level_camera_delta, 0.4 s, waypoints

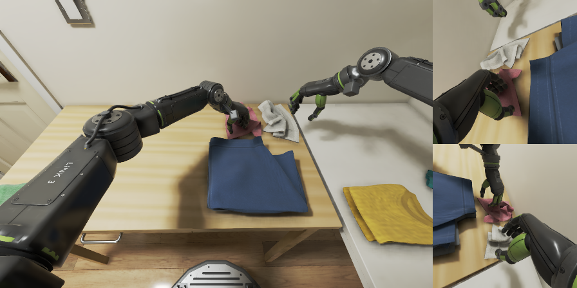R 295 392 480, -1 100 0, -76 -1 65, 42, tips 15 18 124, 21 75 126, 4 76 125, -13 76 122, -28 78 109. L 84 498 519, 3 100 2, -85 3 -53, 43, tips 15 -18 124, 21 -76 125, 4 -76 125, -12 -77 122, -27 -79 109. Base. Head 0 49. Camera 1344, 0 75 66, 100 0 0

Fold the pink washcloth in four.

R498501500500500500499t500500500i500500500r500499500l500500500 L498527499500501500501t500500500i500500500m500500500r500500500l500500500 B500500500 E500500
